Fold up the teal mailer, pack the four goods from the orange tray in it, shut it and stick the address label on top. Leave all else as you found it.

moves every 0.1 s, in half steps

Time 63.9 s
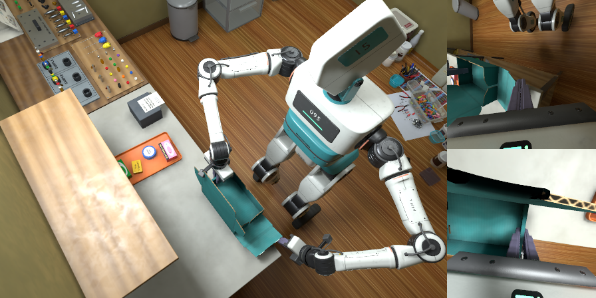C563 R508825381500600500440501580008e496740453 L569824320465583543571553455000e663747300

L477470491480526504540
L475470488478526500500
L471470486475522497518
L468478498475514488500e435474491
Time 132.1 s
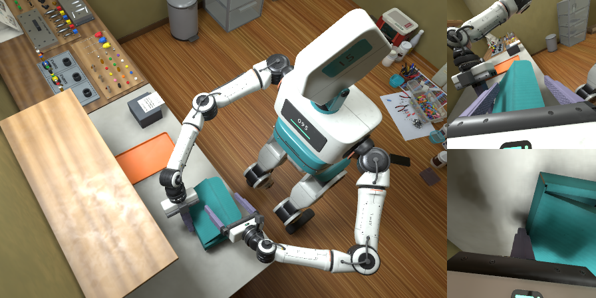C563 R483823328525586456587500550000e494757427 L511802350446539574584526548125e622764293

L501512498
L502512501
L502508501
hold
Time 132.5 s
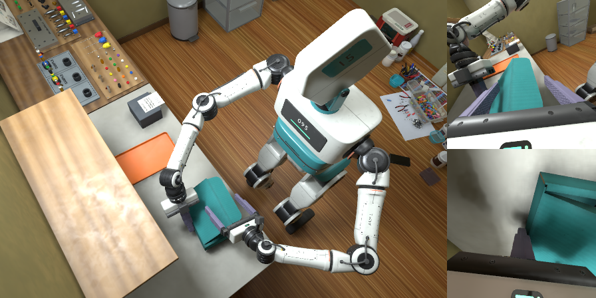C563 R483823328525586456587500550000e494757427 L511805350446539574584526548125e622766294

hold
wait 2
L500492500503500495500
L500482500505500489480
L500478500509500486500
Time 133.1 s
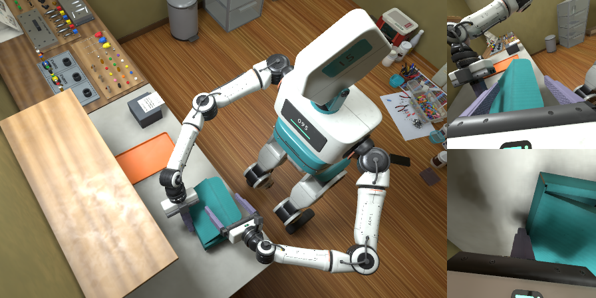C563 R483823328525586456587500550000e494757427 L511803350447540575585522548125e621764293

L500480500508500488500
L499488502503500493500
L499496502
hold
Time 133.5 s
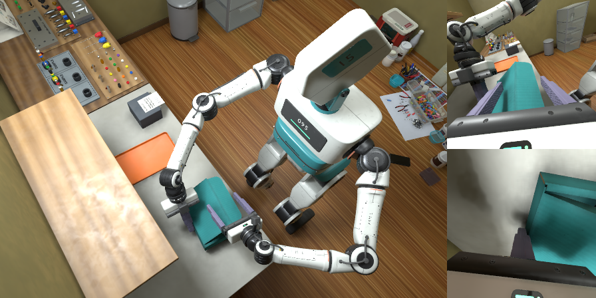C563 R483823328525586456587500550000e494757427 L511800350450541576586515549105e619762293

L500500500500500500484
hold
hold
L495506497498500504500
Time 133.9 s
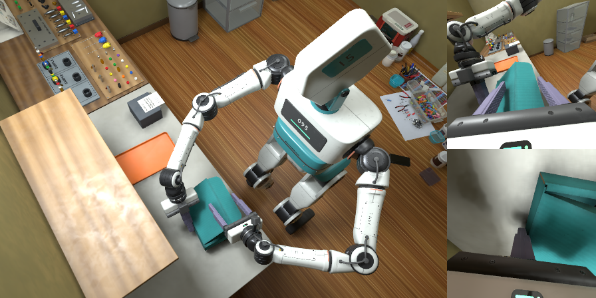C563 R483823328525586456587500550000e494757427 L511800350450541576586515549089e619762293

L490512493496500509500
L488514492495500511500
L488514492495500511500
L486516491494500508497
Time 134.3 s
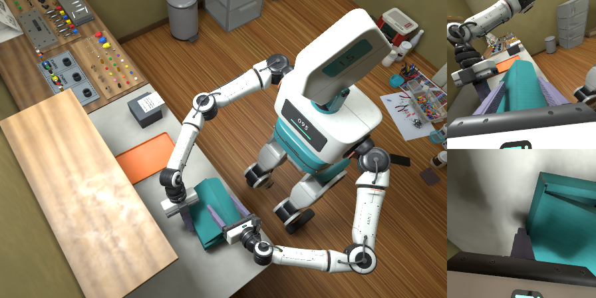C563 R483823328525586456587500550000e494757427 L509802349447539575585523548089e619765294

L485518490496498505500
L483518490499498502508
L481518489
L483524490501498494500
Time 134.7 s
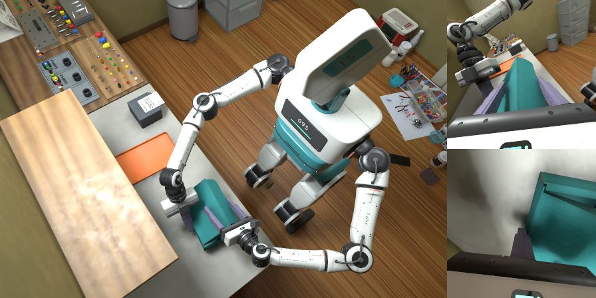C563 R483822328525586456587500550000e494757427 L506804347445538575583528547088e617767295

L485524490502498492500
L489518495502498492490
L495514497
hold
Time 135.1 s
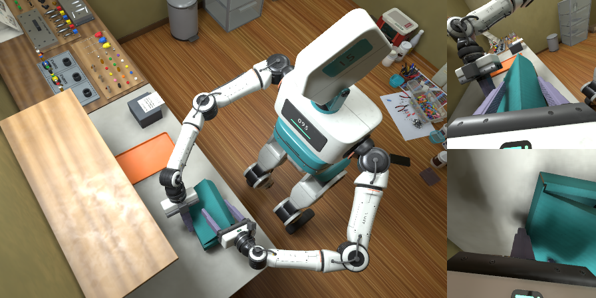C563 R483822328525586456587500550000e494757427 L504805346445537574583528548082e615768296

L502516501501500489490
L504518502501500489490
hold
hold
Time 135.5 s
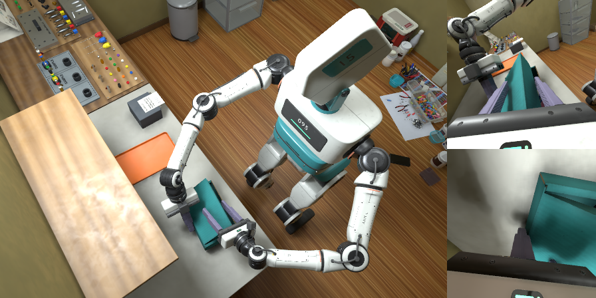C563 R484823328525586456587500550000e494757427 L504805346445538574583528547073e615768296

hold
hold
L498500499500500500500
L498500499500500500503
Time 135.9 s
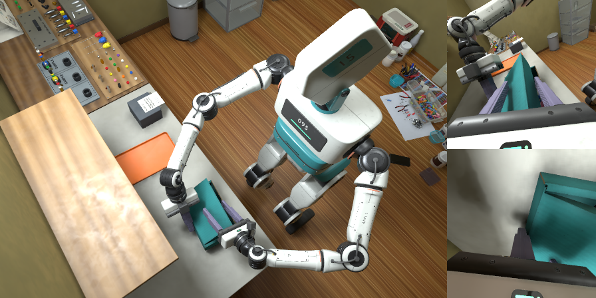C563 R484823328525586456587500550000e494757427 L504805346445538574583528547072e615768296

hold
L500502500
hold
L498502499500500500497
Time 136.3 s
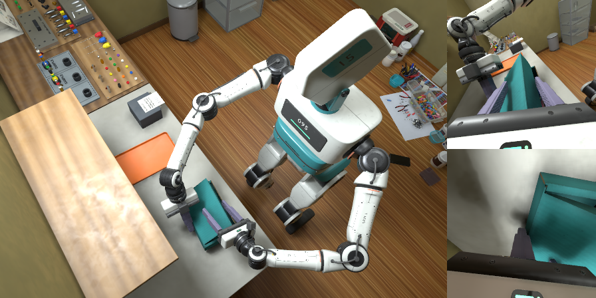C563 R483823328525586456587500550000e494757427 L504805346445538574584528547076e615768296

L500504500
L502510501499502497500
L504514502501502494500
R500502500 L504520502502500492500
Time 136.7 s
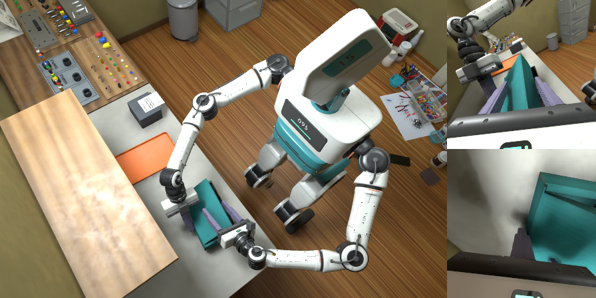C563 R484823328525586456587500550000e494757427 L504806346446538575584528547075e615768296

L504522502504500487500
L502522501506500483500
L500516500508500484500
L500512500507500486500
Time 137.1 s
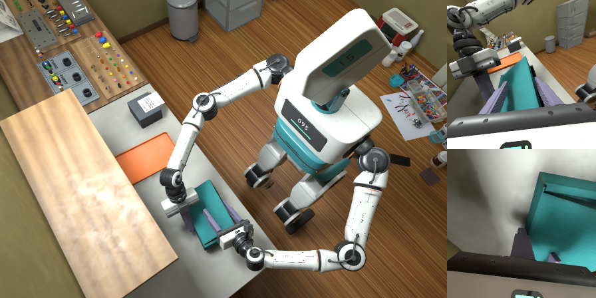C563 R484823328525586456587500550000e494757427 L504808346449539577586519548074e613768297

L502510501504500487500
L502510501503500488500
L502510501503500490500
hold
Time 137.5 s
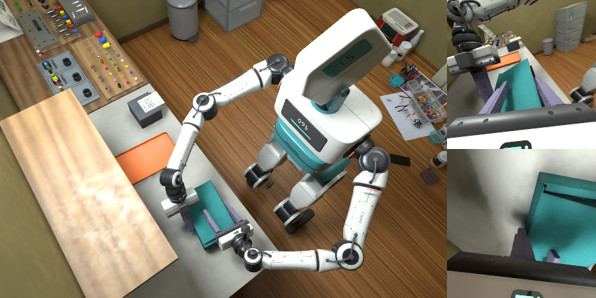C563 R484823328525586456587500550000e494757427 L505809346452540578587512548074e611768297

hold
hold
hold
R490468502 L504506502
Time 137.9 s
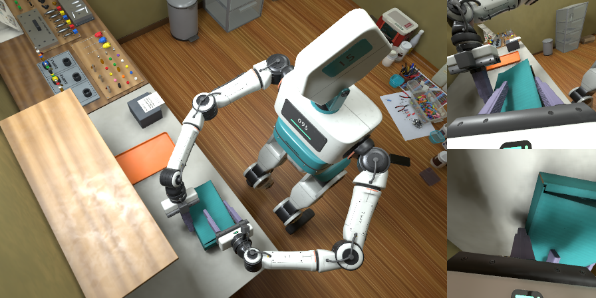C563 R483822328525586457587500550000e494757427 L505809346452540578587512548074e611768297

R483436507 L507506503
R484432524 L511504505
R490446540 L513504506502500496500
R492454558
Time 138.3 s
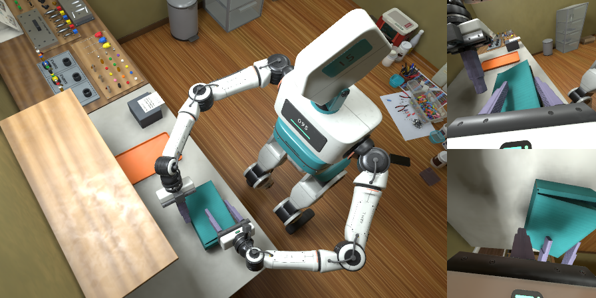C563 R480808334525586456587500550000e490751433 L506809347452540578587511548073e613768296

R498458570
R511466565 L503504504499500497503
R529474556501500498500
R551484551
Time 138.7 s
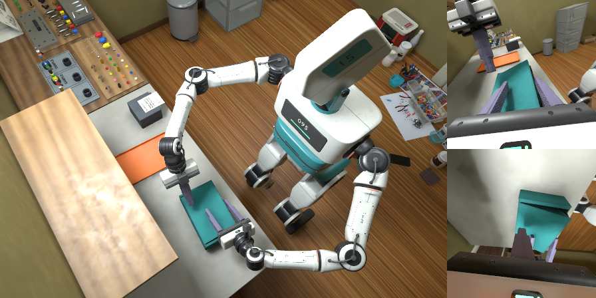C563 R484801348524586456587500549000e485748449 L506809347452541578587511549073e613767296

R567492550 L502504501
R570504544
R561516536501500498500
R536522522
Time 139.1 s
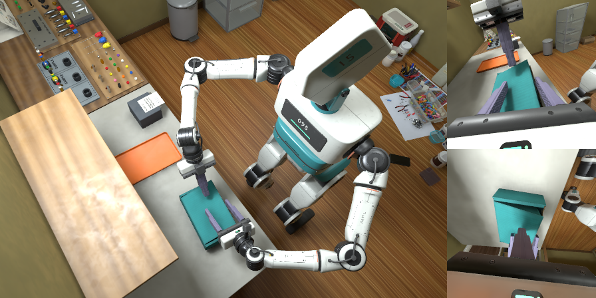C563 R498803357524586456587500549000e484748461 L507809347452541578587511548076e613767296

R514520509
R505518503
R504516502 L504500500
R502510501 L519482498
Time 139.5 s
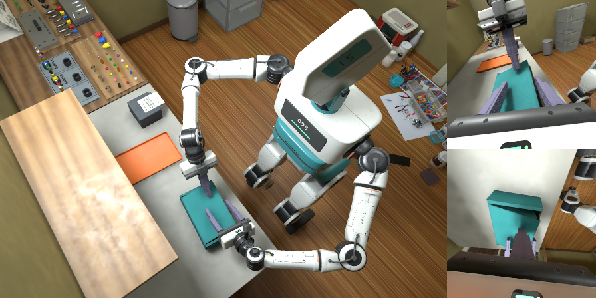C563 R499806358525586456587500549000e484750463 L507809347452541578587510548076e613767296

R503504499 L535460492
R504506500 L535450481490500493500
R505514503 L527454471477500483460
R505522504 L515462465472498475460
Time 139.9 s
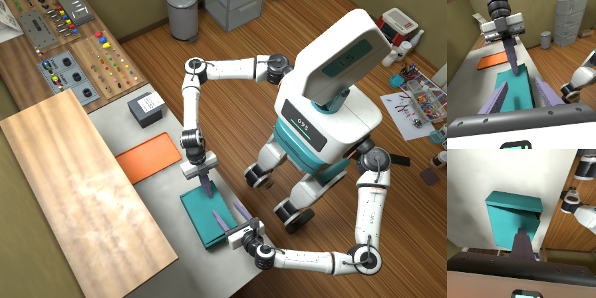C563 R500808358525586456587500549000e484750463 L514798342455553572587508548073e619758292

R503524504 L507474461468498474460
R504522502 L495490460466498473460e456426503
R502522501e500500500 L480502457465498472460e438434515
R502522501 L470512457466498473500
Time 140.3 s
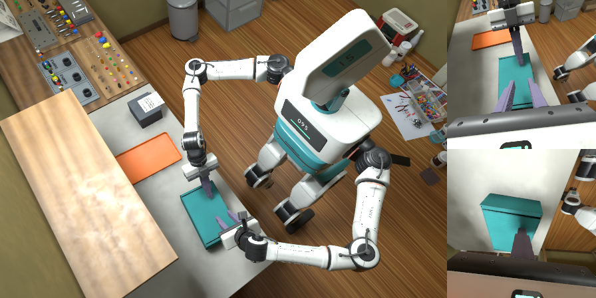C563 R501813359525586456587500549000e484752463 L513796334466575557588503548036e611742293

R502518501 L468518460471498477500
R502514501 L476514471482498487500
L487506485492500494500
R502506501502500501500 L496504494495500497500
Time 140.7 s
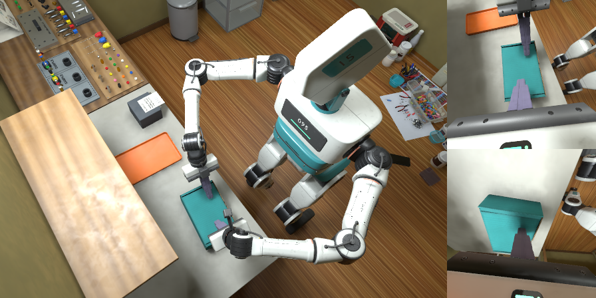C563 R501815359525586456587500549000e484752464 L508799328476586544587499549000e599738297

hold
hold
L498500499
hold
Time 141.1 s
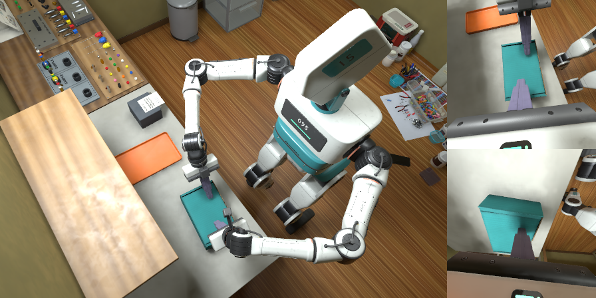C563 R501815359524586456587500549000e484752463 L507799328476587543587500549000e599737297

hold
hold
R502482501
R498460504501502498532
R483456521496512498500
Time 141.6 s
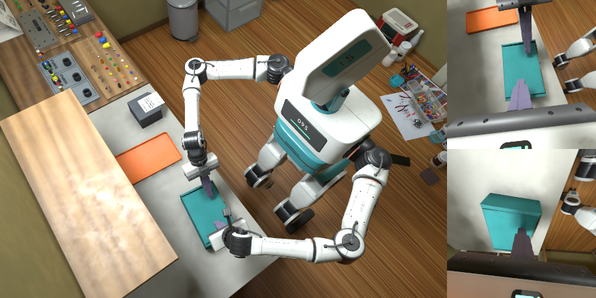C563 R501812359525587456587500549000e484750464 L507799328476587543587500549000e599737298

R468470544495524497500
R449474571491534496500
R436476592486540498500
R433480603483540503500
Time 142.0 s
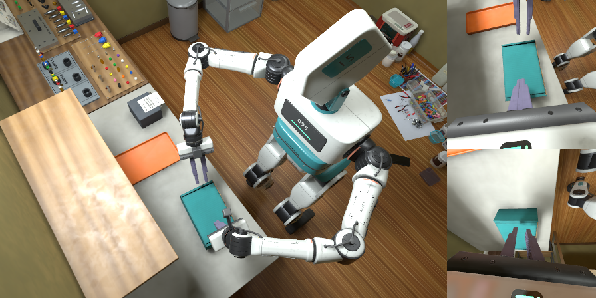C563 R490804374514583445597501525032e487749486 L507799328476587544587500549000e599737298

R435484609482534509500
R437490609483528516500
R440494611484524524500
R444496617485520531500
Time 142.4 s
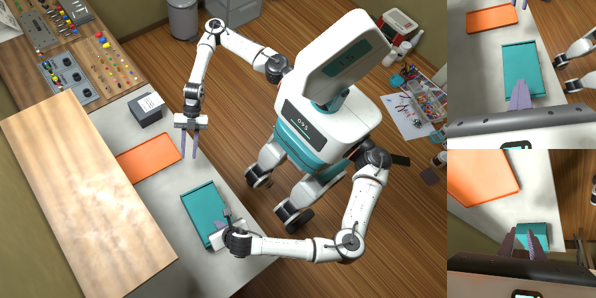C563 R476802398490574434599515502032e504745515 L507799328476587544587500549000e599737298

R447498621489516537500
R450500623495510544500e611464578
R455500622498506550500e611468560
R459498622503504555500e605468544
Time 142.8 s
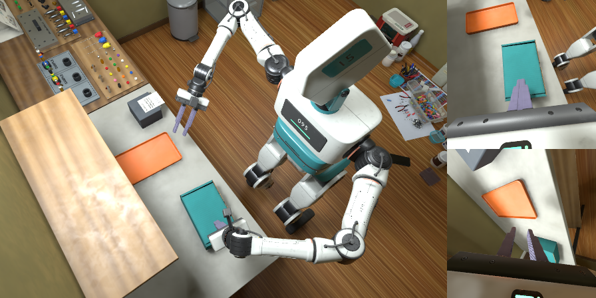C563 R465801426461562431588546492032e529737533 L507799328476587544587500549000e599738298

R466498623509500555500e596466530
R469496625514498558500
R469496629517498561500
R472496628520496560500
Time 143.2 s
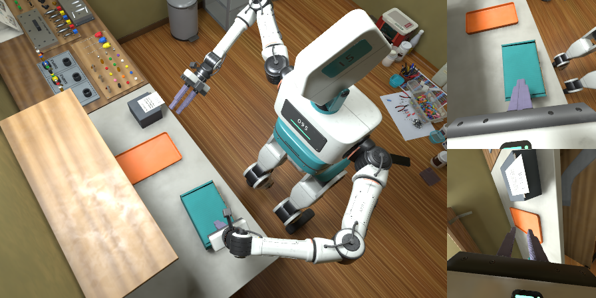C563 R459801450440547435563577497032e549731538 L507799328476587544587500549000e599738298

R473496627522498557500e552508507
R470496619516502550500e545528508
R471494603511504541500
R479496567507502528500
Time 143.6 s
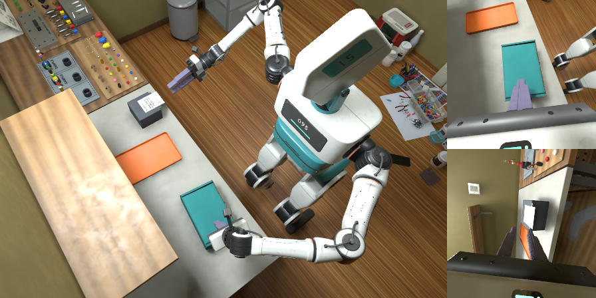C563 R452800480424525441523597511032e558735539 L507799328476587544587500549000e599738298

R489498532505502513500
R495498511502502505500
R497498505
hold
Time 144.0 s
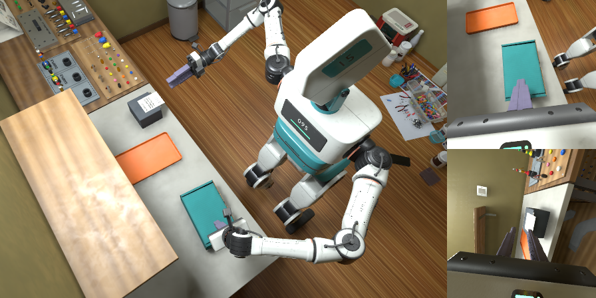C563 R450799485422521441517598513032e559737540 L507799328476587544587500549000e599737298

hold
hold
R490528493
R480556486
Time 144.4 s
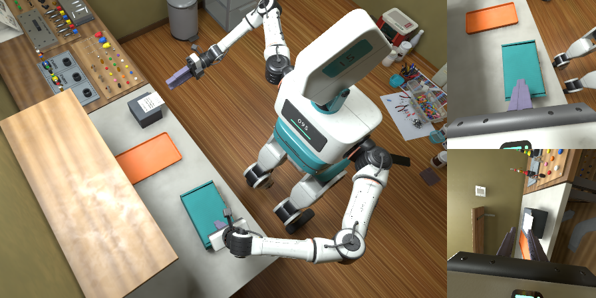C563 R449803484422521442517598512032e557738540 L508799328476587543587500549000e599737298

R476560482
R474550481
R467532476e468538493
R459514469
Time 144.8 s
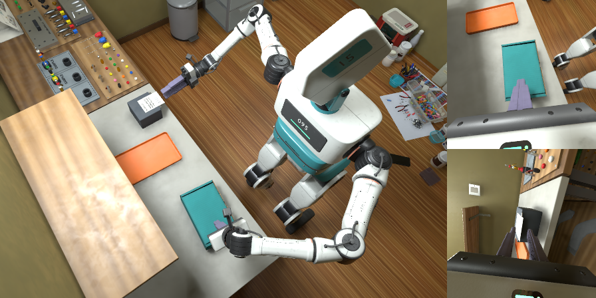C563 R442813479422521441517598512032e548748539 L507799328476587543587500549000e599737298

R461504470
R469502476
R482500487
hold
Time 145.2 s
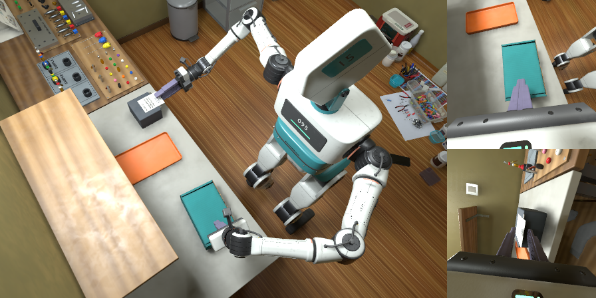C563 R436813474422521442517598512032e543751537 L507799328476587543587500549000e599737298

hold
R500500500500500500468
hold
hold
hold
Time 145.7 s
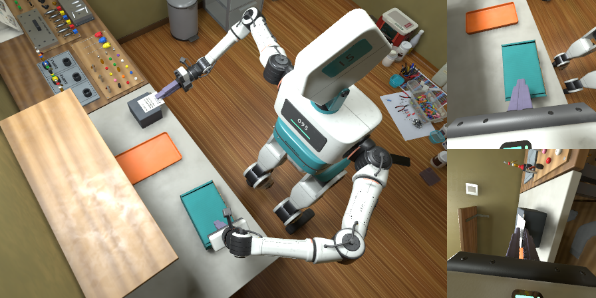C563 R436812474422520441517598512001e542751537 L507799328476587543587500549000e599737298

hold
hold
hold
hold
R513502511
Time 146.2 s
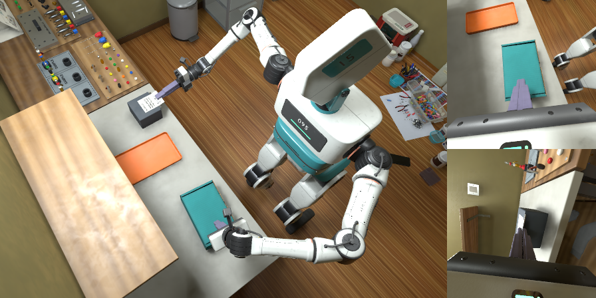C563 R436812474422520441516598512000e542751537 L507799328476587544587500549000e599737298

R524498518
R534492525
R532486522
R533482524
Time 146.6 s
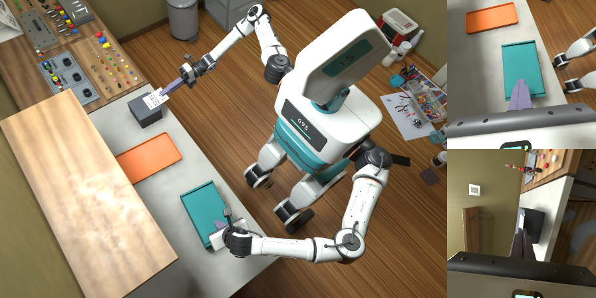C563 R442810479422521442517598512000e548747539 L507799328476587544587500549000e599737298

R537478529
R541474531
R541474531e543472503
R538474527e539470501
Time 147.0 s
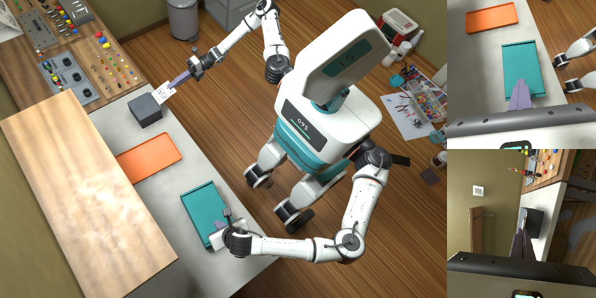C563 R451805485422521442517598513000e557740540 L507799328476587544587500549000e599738298

R534478525e531468499
R524486516
R510494507
hold
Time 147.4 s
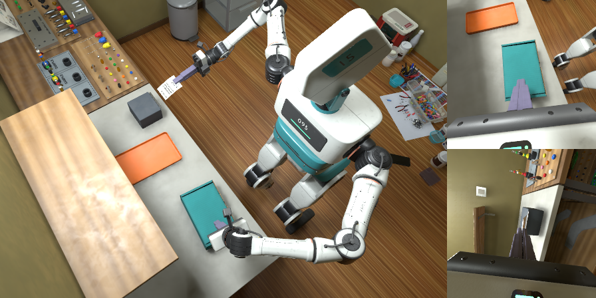C563 R456802489422521442517598513000e562735540 L507799328476587543587500549000e599737298

R500500500
hold
R500500500
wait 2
R522488510497488505500
R544476514493476510500e482466496
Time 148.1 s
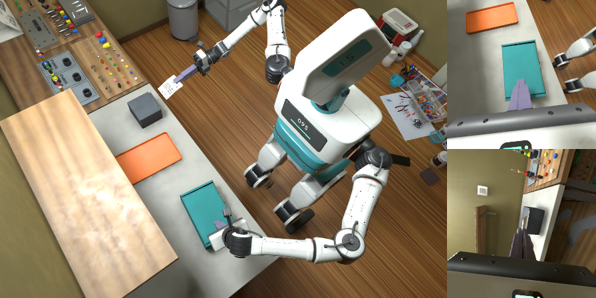C563 R458801490423519439515598512000e561734539 L507799328476587544587500549000e599737298

R545478488491472509500e467472495
R533484454491470509500e461492497
R524492418490470506500
R520496397490472506500e443510495
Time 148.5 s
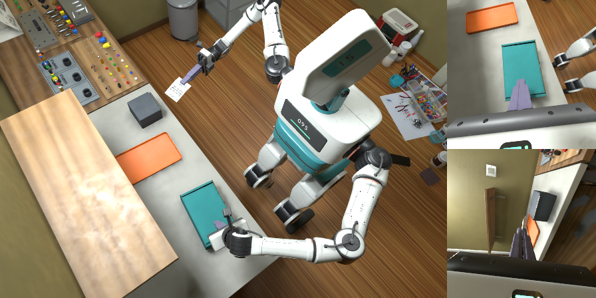C563 R466797481438510422507599508000e554731539 L507799328476587543587500549000e599737298

R517498386492472507500e439514493
R515500385493472505500e433516488
R515500385494470504500e426516483
R514502387495470502500e429518482
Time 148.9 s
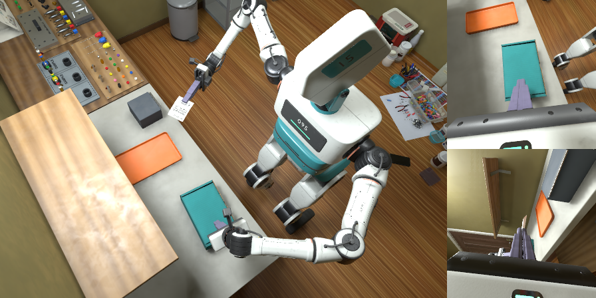C563 R470797455457503410501600503000e538734536 L507799328476587543587500549000e599738298

R514500387496472500500e433524477
R514500387497472501500e433530473
R515502385500472500500
R514498387500472500500
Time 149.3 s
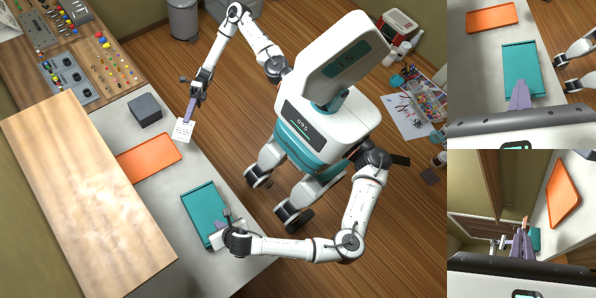C563 R473797430477500403500600500000e524740530 L507799328476587543587500549000e599738298

R516502388503472499500
R514500387504472500500
R514500387504472500500
R513500389504472500500e428522432
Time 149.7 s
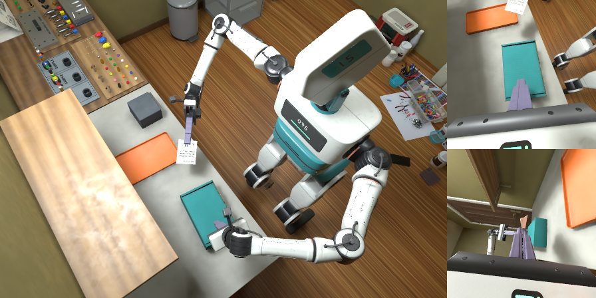C563 R476797404500502400500600502000e509747519 L507799328476587543587500549000e599738298

R513500389506472501500
R514500387510472503500
R519504387511472501500
R524502390511472501500e443492397
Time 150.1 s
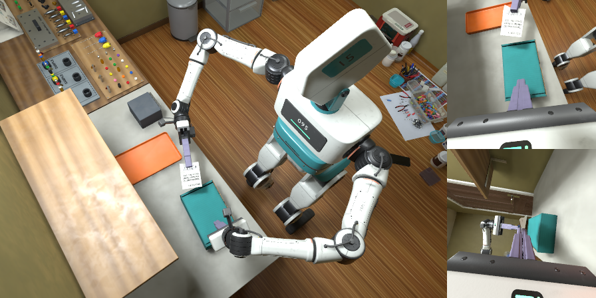C563 R480797379522508403498600508000e494750500 L507799328476587543587500549000e599737298

R537508396512474503500e449482389
R549512402511474505500e460478388
R561516409513472506500e472478391
R565520420513474506500e483484397
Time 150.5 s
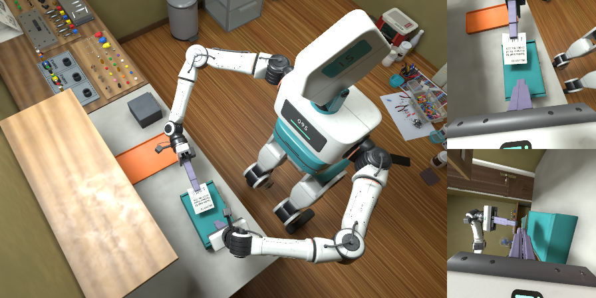C563 R491800357542517411493598516000e485746475 L507799328476587543587500549000e599738298

R542526454507486503500
R515530487502496501500 L500504504
R499534502 L493516519
R497530501 L484526532
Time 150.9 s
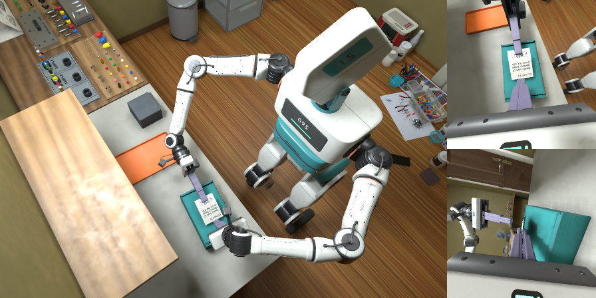C563 R496806350548521415490598518000e484748465 L507801330476587544587500549000e598737298

R500532500 L484532539
R500530500 L485532537
R500518500 L487538527
L492544516
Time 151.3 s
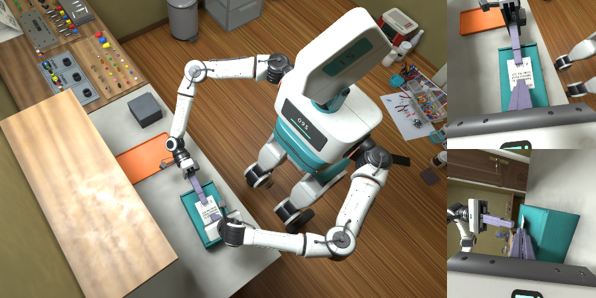C563 R496812350548521415490598518000e484752464 L503808337476587543587500549000e594741300

L497542507
L499532502
L500518500
hold
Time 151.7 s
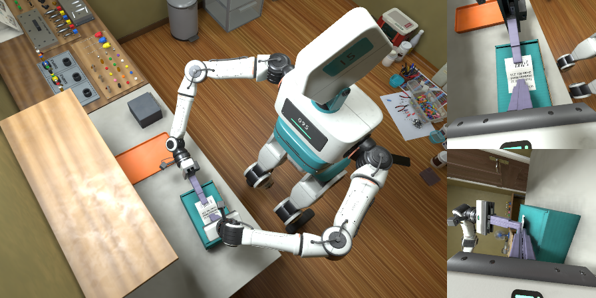C563 R496811350548521415490598518000e484752464 L503814338475586544587500549000e593744301

R499502502
hold
R499500502501500498513
hold
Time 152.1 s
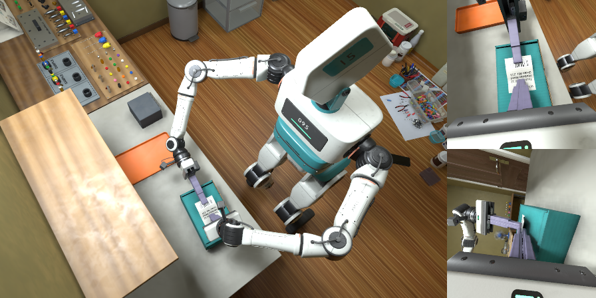C563 R496812350548521415489598518000e484752464 L503814338475586544587500549000e593744301

hold
hold
hold
hold
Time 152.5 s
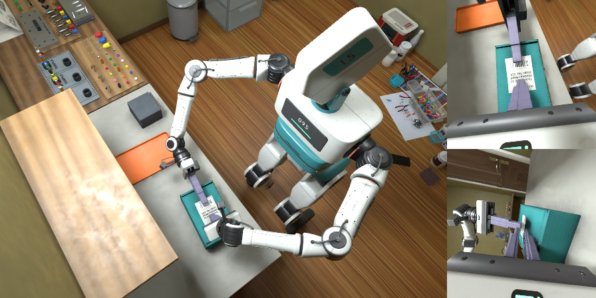C563 R496811350548521415490598518013e484752464 L503814338475586544587500549000e593744301

R497502505
R484498528
R470494554
R462494562
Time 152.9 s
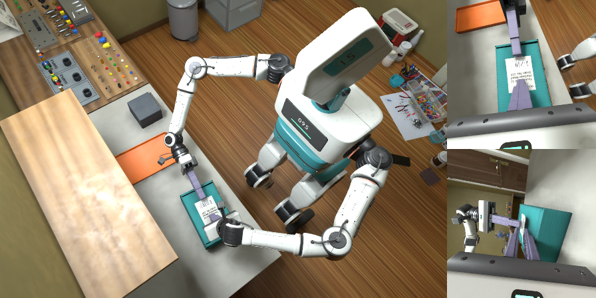C563 R493811357548521415490598518013e484750468 L503814338475586544587500549000e593744301

R463496560
R464498561
R469504556
R483524525
